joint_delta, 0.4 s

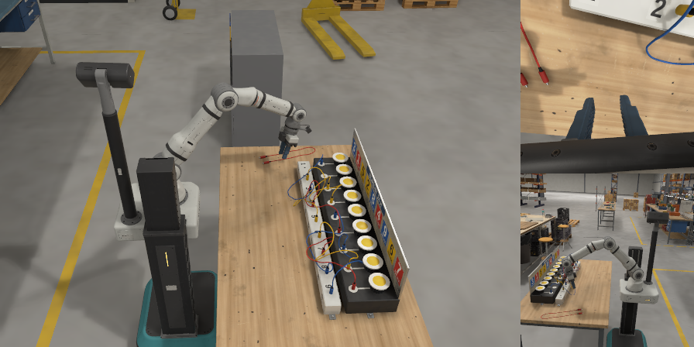R joints 71 38 81 0 76 3, 244 -527 148, -9 25 -96, -96 -29 2, 32. Torso joints 550. Base. Camera -1602 -300 1480, 79 -5 -62, -5 -100 1

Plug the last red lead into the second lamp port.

R415644338549663561500 B500500500
